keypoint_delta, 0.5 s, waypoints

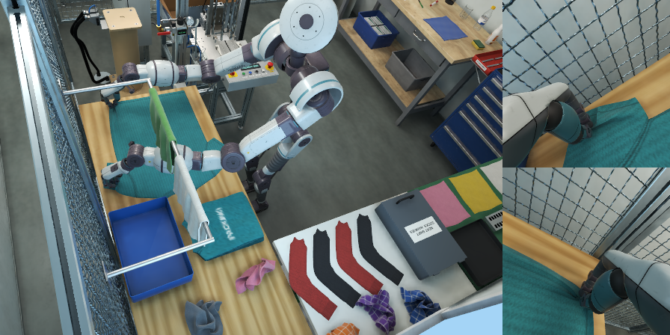R -496 1646 1419, -3 100 -1, -97 -3 -24, 0, tips 20 46 154, 31 61 154, 6 62 153. L -385 1647 918, -3 100 -1, 92 4 40, 0, tips 20 -49 154, 29 -64 155, 5 -61 155. Base. Camera 1669, 16 82 55, 98 -19 0

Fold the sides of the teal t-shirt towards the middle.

R504500501494500501494499501t506536484i497478489m500492495 L504496501497501497497500497t506464484i499524489m502511494 B500500500
